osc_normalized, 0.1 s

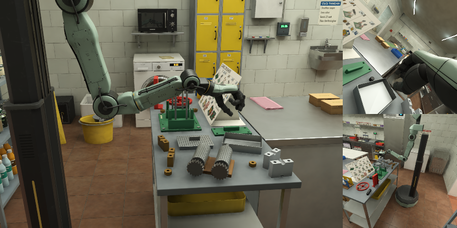R 701 26 1029, 46 1 -89, 86 24 45, 24, tips 19 35 149, 30 78 150, 8 77 149, -13 48 79. Base. Camera 266 -1195 1460, 12 93 -33, 99 -13 0

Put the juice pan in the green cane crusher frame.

[-0.027, 0.019, -0.044, 0.019, 0.008, -0.109, 0.58, 0.000, 0.000, 0.000, 0.000, 0.000, 0.000, 0.000, 0.000, 0.000, 0.000, 0.000, 0.000, 0.000, 0.000, 0.000]
